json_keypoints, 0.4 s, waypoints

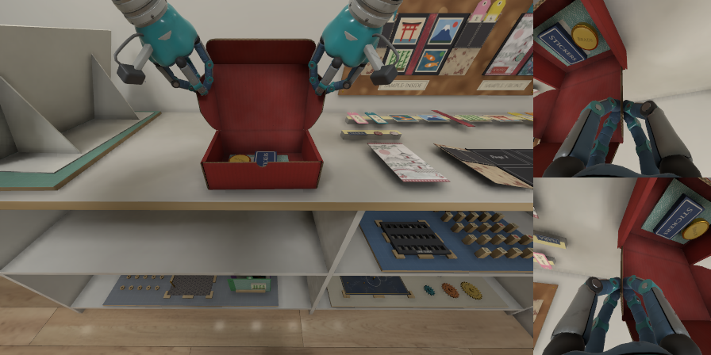R 557 -111 979, 54 20 -82, 29 87 40, 2, tips 0 -8 122, 7 0 123, 0 8 123, -8 0 123. L 557 130 980, 53 -22 -82, -25 88 -40, 1, tips 0 7 123, 8 0 122, 0 -8 123, -8 0 123. Base. Head 0 38. Camera 163 0 1056, 79 0 -62, 0 -100 0
{"right": {"points": [492.1, -134.4, 1077.7, 553.3, -120.7, 974.8, 559.9, -101.2, 983.8], "thumb": [0.0, -8.3, 122.2], "index": [7.1, 0.0, 123.1], "middle": [0.0, 7.6, 122.6], "ring": [-7.6, 0.0, 123.2]}, "left": {"points": [493.8, 156.1, 1078.3, 554.6, 139.1, 975.7, 560.0, 120.2, 984.2], "thumb": [0.0, 7.1, 122.6], "index": [7.9, 0.0, 122.5], "middle": [0.0, -7.7, 122.7], "ring": [-7.8, 0.0, 122.7]}, "base": [0.0, 0.0, 0.000], "head": [-0.001, 0.664]}

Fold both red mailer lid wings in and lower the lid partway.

{"right": {"points": [484.7, -99.5, 1077.8, 548.0, -103.4, 975.5, 558.7, -88.6, 983.5], "thumb": [0.0, 3.7, 115.2], "index": [-13.8, 1.0, 108.1], "middle": [0.0, -12.5, 109.6], "ring": [14.3, 1.0, 108.2]}, "left": {"points": [485.2, 120.7, 1079.8, 548.3, 121.8, 977.2, 558.4, 106.5, 985.2], "thumb": [-1.0, -8.8, 112.6], "index": [-12.0, -2.0, 109.5], "middle": [-2.0, 12.1, 109.8], "ring": [9.2, -2.0, 111.7]}}
